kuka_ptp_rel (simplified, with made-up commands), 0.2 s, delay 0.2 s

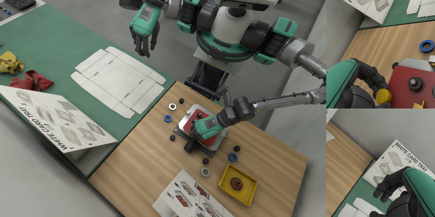R joints 120 52 -66 108 84 -104 55, 469 -178 359, 0 0 -100, 100 -1 0, 23, tips 15 28 124, 24 66 126, 6 66 125, -10 40 66, -21 39 60. L joints 123 50 -116 107 97 -43 9, 535 110 105, 0 1 -100, -70 72 1, 20, tips 14 -29 124, 24 -63 125, 6 -64 125, -10 -43 56, -22 -42 51. Torso joints 217. Base. Camera 842 97 766, -43 -24 -87, -53 85 3

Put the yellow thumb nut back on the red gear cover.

R: PTP_REL {A1 0.04, A2 -0.10, A3 -0.01, A4 -0.05, A5 -0.01, A6 -0.04, A7 0.03}
L: PTP_REL {A1 -6.88, A2 -5.53, A3 8.33, A4 -11.75, A5 9.44, A6 -14.56, A7 -27.08}
L: GRIP(4.6)
